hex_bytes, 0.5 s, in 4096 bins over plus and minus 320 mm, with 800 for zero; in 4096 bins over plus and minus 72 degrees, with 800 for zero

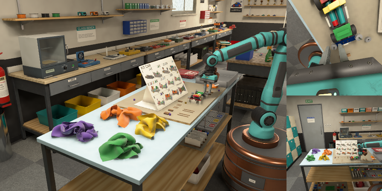R 452 556 1657, 0 100 0, -75 0 67, 26. Base. Camera 618, 0 33 94, 100 0 0

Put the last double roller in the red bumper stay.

7DA96B75E7FE8044E1C49800800800
